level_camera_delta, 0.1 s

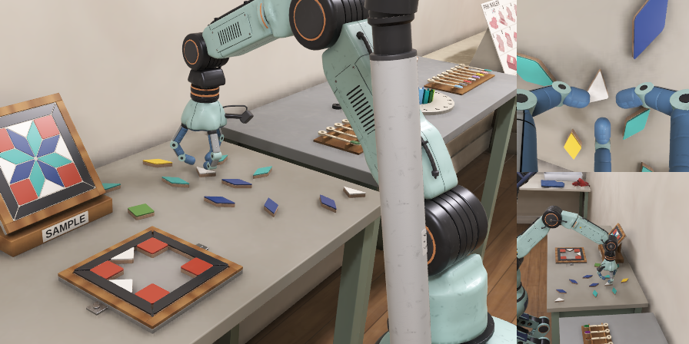R -93 569 1310, -2 100 0, -49 -1 -87, 31, tips 0 -23 133, 20 12 132, -20 11 132. Base. Camera 597, 2 40 91, 100 -5 0

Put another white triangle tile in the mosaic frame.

R501520506501499499501t500500500i500500500m500500500
